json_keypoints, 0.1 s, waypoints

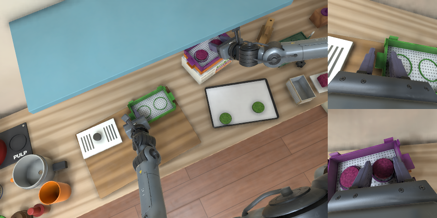R 646 -14 132, 82 10 -57, 12 -99 0, 51. L 528 454 45, 81 6 -58, 8 -100 0, 36. Base. Camera 162 377 959, 34 -7 -94, -40 -91 -8
{"right": {"points": [548.2, -25.8, 200.5, 641.8, 21.0, 132.0, 650.4, -49.2, 132.2]}, "left": {"points": [431.0, 446.7, 115.5, 530.4, 426.3, 45.6, 525.9, 482.4, 45.4]}, "base": [0.0, 0.0, 0.000]}

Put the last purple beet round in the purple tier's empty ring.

{"right": {"points": [549.3, -26.7, 199.7, 642.0, 23.9, 131.0, 651.4, -52.3, 130.4]}, "left": {"points": [432.0, 446.8, 115.6, 529.9, 438.1, 44.7, 527.2, 471.3, 44.7]}, "base": [0.2, -0.4, 0.000]}
